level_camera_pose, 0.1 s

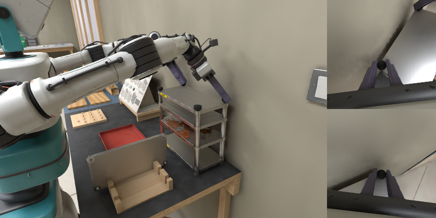R 231 262 727, 61 79 -5, -7 -1 -100, 28. L 89 263 992, 53 82 -22, -37 -1 -93, 28. Base. Camera 582, -2 38 92, 100 5 0
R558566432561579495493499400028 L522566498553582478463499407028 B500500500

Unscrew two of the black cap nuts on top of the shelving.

R558566432560579514523500403000 L522566498557582495492500400000
